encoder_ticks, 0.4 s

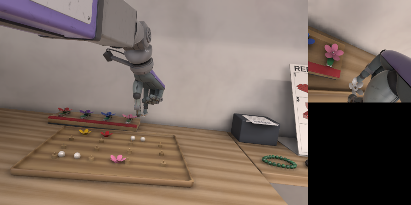R joints 4 88 142 -8 -55 14, 772 -50 81, -6 1 -100, 96 -26 -6, 11, tips 15 26 122, 15 69 123, 6 35 83, -8 31 75, -17 32 67. Torso joints 627. Base. Camera 77 -215 225, 97 18 -16, 20 -98 9
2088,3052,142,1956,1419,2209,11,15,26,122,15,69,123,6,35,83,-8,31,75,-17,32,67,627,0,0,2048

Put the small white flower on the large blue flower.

2022,3052,187,2029,1429,2083,0,15,30,121,15,66,123,6,35,82,-8,31,74,-17,32,68,627,0,0,2048
